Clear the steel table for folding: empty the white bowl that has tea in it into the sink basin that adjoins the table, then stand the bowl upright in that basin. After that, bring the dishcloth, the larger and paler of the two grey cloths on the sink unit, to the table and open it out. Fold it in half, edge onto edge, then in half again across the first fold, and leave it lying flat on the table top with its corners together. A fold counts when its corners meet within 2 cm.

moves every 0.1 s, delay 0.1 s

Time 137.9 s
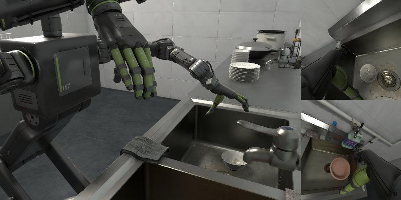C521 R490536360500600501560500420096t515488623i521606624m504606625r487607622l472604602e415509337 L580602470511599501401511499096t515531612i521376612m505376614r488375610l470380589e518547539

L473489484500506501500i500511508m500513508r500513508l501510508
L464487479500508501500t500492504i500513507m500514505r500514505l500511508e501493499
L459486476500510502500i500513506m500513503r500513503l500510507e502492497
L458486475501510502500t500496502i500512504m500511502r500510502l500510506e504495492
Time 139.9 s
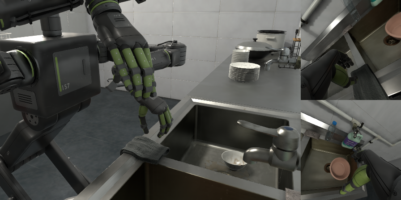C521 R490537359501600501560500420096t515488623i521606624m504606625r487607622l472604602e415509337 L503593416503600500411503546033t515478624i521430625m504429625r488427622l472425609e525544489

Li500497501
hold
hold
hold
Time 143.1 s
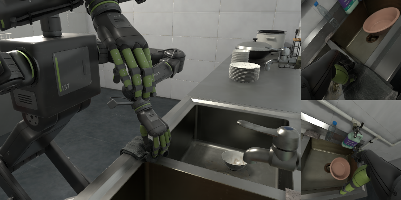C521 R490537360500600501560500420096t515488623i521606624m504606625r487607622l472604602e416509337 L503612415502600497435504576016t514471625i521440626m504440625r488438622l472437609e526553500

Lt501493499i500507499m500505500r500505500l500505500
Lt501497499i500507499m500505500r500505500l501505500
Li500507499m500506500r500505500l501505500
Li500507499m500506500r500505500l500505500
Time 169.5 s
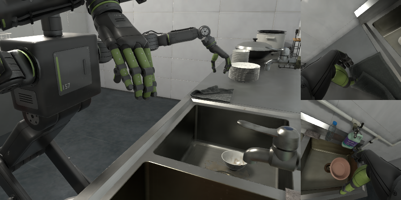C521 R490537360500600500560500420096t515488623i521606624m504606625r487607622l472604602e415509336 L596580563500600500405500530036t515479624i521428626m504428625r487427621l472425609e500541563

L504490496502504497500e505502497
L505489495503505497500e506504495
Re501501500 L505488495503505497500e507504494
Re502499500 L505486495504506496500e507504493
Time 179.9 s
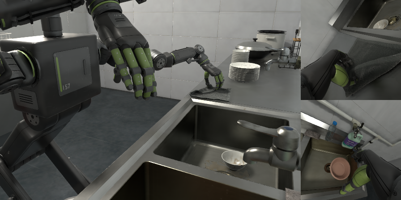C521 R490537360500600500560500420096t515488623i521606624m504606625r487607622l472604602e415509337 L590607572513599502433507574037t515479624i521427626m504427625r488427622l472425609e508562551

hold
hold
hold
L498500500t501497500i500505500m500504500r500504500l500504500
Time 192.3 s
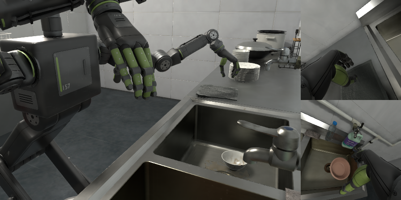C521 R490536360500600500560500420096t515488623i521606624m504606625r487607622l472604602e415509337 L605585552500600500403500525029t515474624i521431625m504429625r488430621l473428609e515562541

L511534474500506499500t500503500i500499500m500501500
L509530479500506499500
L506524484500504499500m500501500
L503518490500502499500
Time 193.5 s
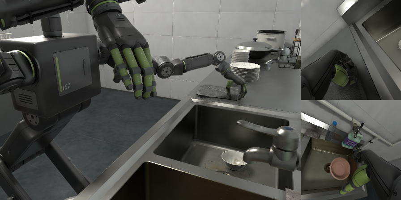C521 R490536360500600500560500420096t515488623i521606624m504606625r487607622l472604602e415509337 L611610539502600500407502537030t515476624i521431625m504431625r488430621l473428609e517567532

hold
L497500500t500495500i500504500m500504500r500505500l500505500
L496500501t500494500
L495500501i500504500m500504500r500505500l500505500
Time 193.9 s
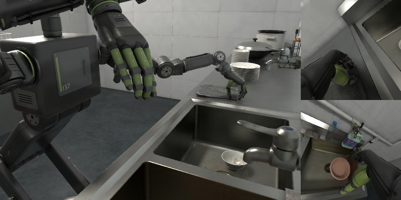C521 R490537360500600500560500420096t515488623i521606624m504606625r487607622l472604602e415509337 L611610539502600500407502537029t515475625i521431625m504431625r488431622l472429609e517568532

L495500501t500495500i500504500m500504500r500505500l500505500
L495500501t500495500i500504500m500504500r500505500l500505500
L495500501t500496500i500504500m500504500r500505500l500505500
L495500501t500496500i500504500m500505500r500505500l500505500
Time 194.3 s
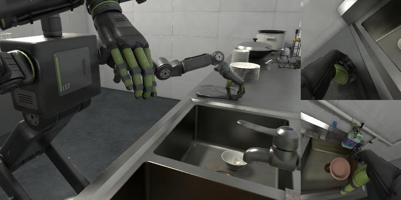C521 R490537360500600500560500420096t515488623i521606624m504606625r487607622l472604602e415509337 L610610540502600500407502537017t515468624i521437625m504437625r488438622l472436609e516570533

L496500501t500496500i500504500m500505500r500505500l500505500
L495500501t500496500i500504500m500505500r500505500l500505500
L495500501t500496500i500505500m500505500r500505500l500505500
Lt500496500i500506500m500505500r500505500l500505500
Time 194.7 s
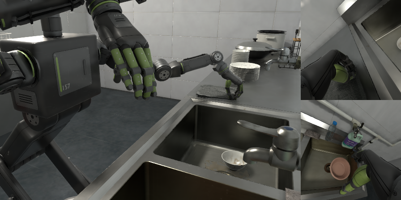C521 R490537360500600500560500420096t515488623i521606624m504606625r487607622l472604602e415509337 L609610540502600500407502537008t515463624i521440626m504442625r488444622l472442609e514572535

Lt501495500i500507500m500506500r500505500l500505500
Lt501495500i500507500m500506500r500505500l500505500
L498500500t501493500i500508499m500507499r500505500l501505500
L495496501t500497499i500509497m500508498
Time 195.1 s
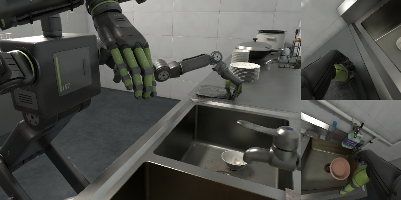C521 R490536360500600500560500420096t515488623i521606624m504606625r487607622l472604602e415509337 L608609540502600500407502537001t515461625i521445627m504446627r487450622l472448609e514572535

L492492502t502481493i499513495m501508496
L490488503t504465483i497520492m501512494
L489485504t507452472i497524487m502514491
L490485503t506456473
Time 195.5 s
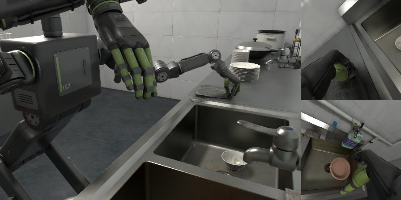C521 R490537360500600500560500420096t515488623i521606624m504606625r487607622l472604602e415509337 L606607541502600500407502537000t515460625i522451625m504448627r488453622l473451609e512574537

L491488502t507459475i496522488m503516491
L495493501t508465479
L498496500t508470481
hold
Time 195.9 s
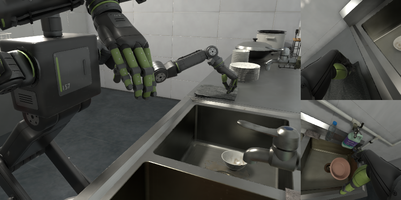C521 R490536360500600500560500420096t515488623i521606624m504606625r487607622l472604602e415509337 L603603542502600500407502537000t513445620i521453624m503449626r488453622l473451609e510575539

hold
Lt502508503i499499500m501502498r500496500l500496500
hold
Lt502505501i500501500m501503498
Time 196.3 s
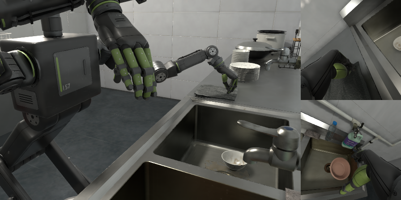C521 R490537360500600500560500420096t515488623i521606624m504606625r487607622l472604602e415509337 L603602542502600500407502537000t513445620i522452625m503448627r488453622l473451609e510575539

Lt502493495i500508497m501507496
Lt502494496i500507498m501506497
Lt501498498i500503499m501505498
Lt499507501i500498500m501502499
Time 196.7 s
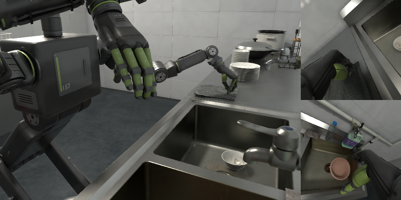C521 R490537360500600500560500420096t515488623i521606624m504606625r487607622l472604602e415509337 L603602542502600500407502537000t514447620i523453625m503448626r488449622l473447609e510575539

Lt499508502i500497501m500501499
Lt498506501m500501499
Li501497501
L500499499t498508501i502495501m500499500r500497500l499497500
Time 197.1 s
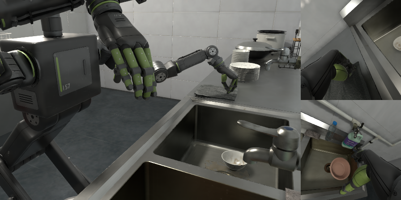C521 R490537360500600500560500420096t515488623i521606624m504606625r487607622l472604602e415509337 L603602542502600500407502537000t514449620i523452625m503449626r488449622l473447609e510575539

L503500497500501500500t497517503i502487503m500491501r500491500l499493500
L506501495t497526502i503479504m499482501r500482500l499485500
L506501494500501500500t497528502m500482500r500486500l499486500
L506502495500501499500t500517500i501484501m501488499r500490500l501487500
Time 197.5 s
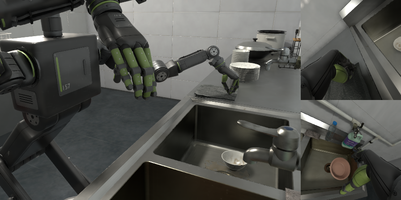C521 R490536360500600500560500420096t515488623i521606624m504606625r487607622l472604602e415509337 L604603541501600499407502537003t511462621i524446627m503442626r487441622l472441609e512574538

L505504496500502499500t501507501i500492499r500494500l501492500
L505506496t502502502i498493499
L504509496t502500502i498496499r500498500
L503511497t502499501i498498499
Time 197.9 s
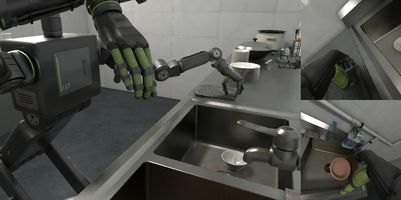C521 R490537360500600500560500420096t515488623i521606624m504606625r487607622l472604602e415509337 L607606540502600499408502539033t511478622i525431628m504430625r487430622l472427609e514572536

L500511498i498500499
L499507499t501499501i499500499
Lt501499501i499500499
Lt502499501
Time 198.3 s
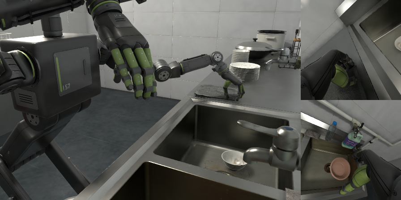C521 R490536360500600500560500420096t515488623i521606624m504606625r487607622l472604602e415509337 L608610539502600499408502539033t513478623i522429627m504430625r487429622l472427609e514572534

hold
Lt503500501i499503499m500502500r500502500l500501500
L498502500t502496501i499507500m500505500r500505500l500505500
L497502500i499506500m500505500r500505500
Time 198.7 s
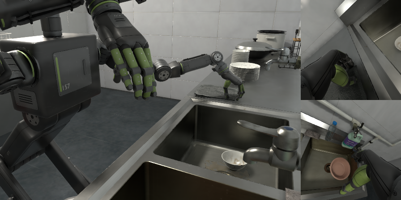C521 R490537360500600500560500420096t515488623i521606624m504606625r487607622l472604602e415509337 L608610539502600500408502539032t513477624i522430626m504430625r487429622l472427609e514572534

L496502501t501495500i500505500m500505500r500505500l500505500
L495503501t501494500i500506500m500505500r500506500l500505500
L495503501t501494500i500506500m500505500l500505500
L496502500i500506500m500505500r500506500l500506500
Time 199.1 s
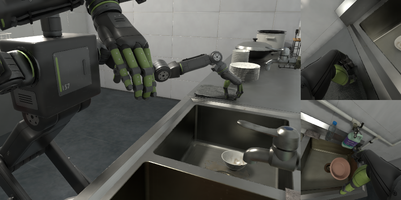C521 R490537360500600501560500420096t515488623i521606624m504606625r487607622l472604602e415509337 L607610539502600500408502539021t514473624i521437626m504436625r487436622l472433609e513573535

L496502500t501495500i500507500m500506500r500506500l500506500
L496503501t501495500i500506500m500506500r500506500l500506500
L495502501t501495500i500507500m500506500r500506500l500506500
L495502501t501495500i500507499m500506500r500506500l500506500
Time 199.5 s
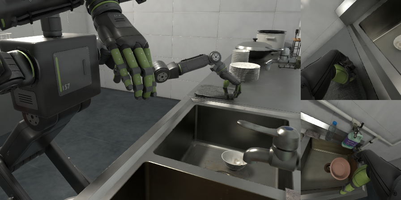C521 R490537360500600501560500420096t515488623i521606624m504606625r487607622l472604602e415509337 L606610540502600499408502539008t514467625i521445626m504443626r487443622l472440610e512574536

L496502501t501495500i500508498m500506500r500506500l500506500
L495502501t501494500m500507499r500506500l501506500
Lt501497500i499505499m501502499l501505500
Lt503480493i498513495m501507497r500503499
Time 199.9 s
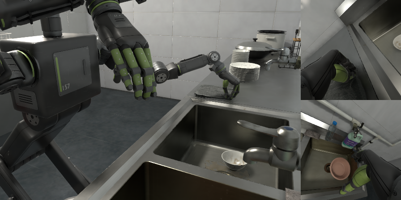C521 R490537360500600501560500420096t515488623i521606624m504606625r487607622l472604602e415509337 L605609540503600499408503539001t514464625i522448626m503448627r487450622l472448610e511576537

Lt505464483i497522490m501512494
Lt508455474i497528486m501515492
L496500501
L493496502
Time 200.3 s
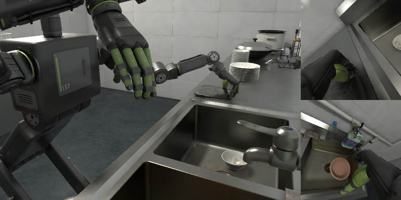C521 R490536360500600500560500420096t515488623i521606624m504606625r487607622l472604602e415509337 L605609540503600499408503539000t514463625i521449626m502450626r487453621l473451610e511576537

L491490503
L489486505m500514492
L489484504
L490487503
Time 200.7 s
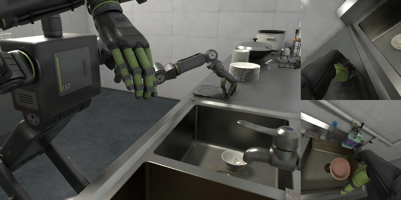C521 R490537360500600500560500420096t515488623i521606624m504606625r487607622l472604602e415509337 L602606542502600499408502539000t514462625i521449626m505450626r487453621l473451610e509577540

L494491501
hold
hold
L499498500
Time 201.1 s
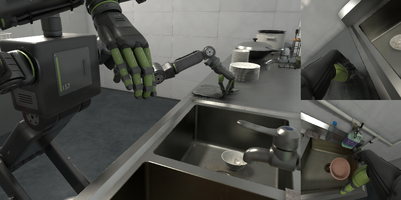C521 R490536360500600500560500420096t515488623i521606624m504606625r487607622l472604602e415509337 L600603543502600499408502539000t514462625i521449626m505450626r487453621l473451610e507578541

Li496527486
hold
L497497500500501500500
L493491503499501498500
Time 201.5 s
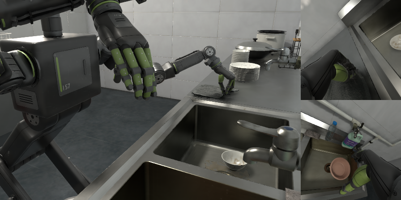C521 R490537360500600500560500420096t515488623i521606624m504606625r487607622l472604602e415509337 L600603543502600499408502539000t514462625i522449626m505450626r487453621l473451610e508578541

L488485506498501496500
L483479509497501495500
L480476510497502494500
L478476512496502493500
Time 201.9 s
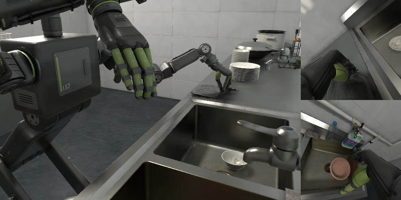C521 R490537360500600500560500420096t515488623i521606624m504606625r487607622l472604602e415509337 L597599544506600497409506541000t515462625i522449626m505450626r487453621l473451610e504580545

L475480513496502492500
L473490514495503491500
L471501515495503490500
L470509515495503490500
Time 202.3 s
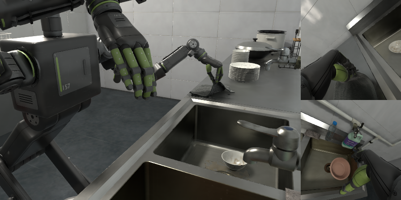C521 R490536360500600501560500420096t515488623i521606624m504606625r487607622l472604602e415509337 L586590550519598490412521543000t515462625i522449626m505450626r487453621l473451610e495585550

L472513514495503491500
L478512511496502493500
L484508508497501495500
L491503504
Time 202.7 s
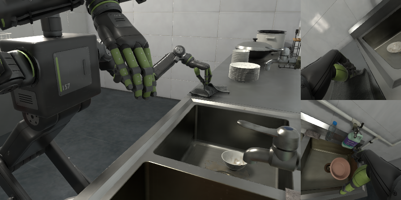C521 R490536360500600500560500420096t515488623i521606624m504606625r487607622l472604602e415509337 L576594556531594483417535544000t515462625i522449626m505450626r487453621l473451610e484596549

hold
hold
hold
hold
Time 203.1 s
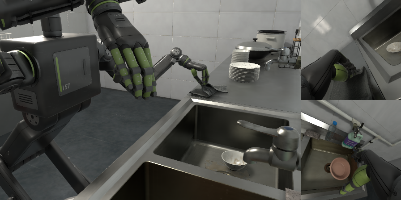C521 R490536360500600500560500420096t515488623i521606624m504606625r487607622l472604602e415509337 L573596557534592481419539544000t515462625i522449626m505450626r487453621l473451610e482597549

L500499499
hold
L500499499
hold
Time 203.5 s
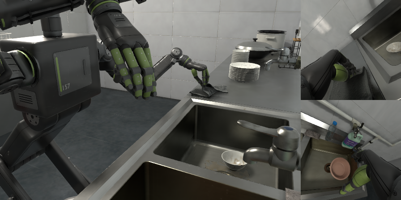C521 R490536360500600500560500420096t515488623i521606624m504606625r487607622l472604602e415509337 L574596557533592481419538544000t515462625i522449626m505450626r487453621l473451610e482597549

hold
L498499500
L493501503500501499500
L488504505
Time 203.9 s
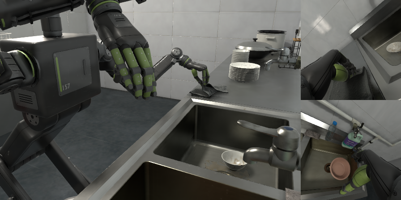C521 R490536360500600500560500420096t515488623i521606624m504606625r487607622l472604602e415509337 L574596557533592481419538544000t515462625i522449626m505450626r487453621l473451610e482597549

L486508506e492508496
L487511506499501499500
L488513505499501498500
L489514504499501498500
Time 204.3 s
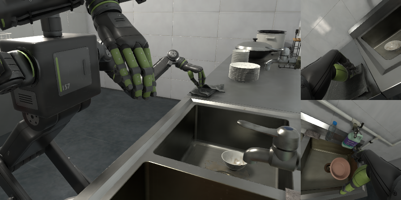C521 R490537360500600500560500420096t515488623i521606624m504606625r487607622l472604602e415509337 L569600560535592480420540545000t515462625i522449626m505450626r487453621l473451610e479600548

L490513504
L491511504500501499500
L494506502500501499500
hold
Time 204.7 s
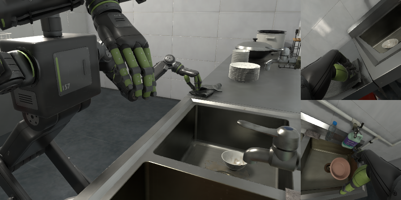C521 R490536360500600500560500420096t515488623i521606624m504606625r487607622l472604602e415509337 L565606562536591479422542546000t515462625i522449626m505450626r487453621l473451610e475603546

hold
hold
Lt506461478i496523488m500511493r500498501l499498500
Lt503481491i498506496m499499497r500491501l498490501
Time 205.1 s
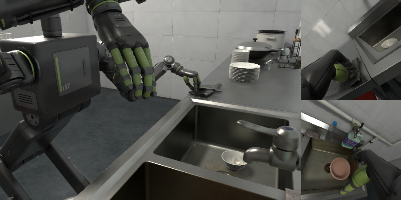C521 R490536360500600500560500420096t515488623i521606624m504606625r487607622l472604602e415509337 L564607562537591479422542546000t515462625i522449626m505450626r487453621l473451610e475603546

Lt501506499i499488500m500487500r499479502l498484501
Lt501517500i499482499m501484499r499479500l500482500
Lt501520501i499482499m501484499r500485500
Lm500489499r501493499
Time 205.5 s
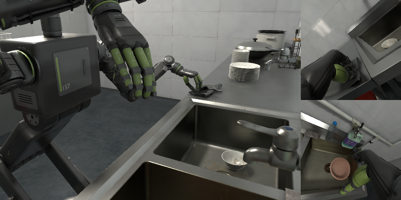C521 R490536360500600500560500420096t515488623i521606624m504606625r487607622l472604602e415509337 L564607562537591479422542546010t515464623i521440626m504439626r487436623l471436611e475603546

Lt500505500i500496500m500495500l501495499
Li500501500
Lt500499500
hold
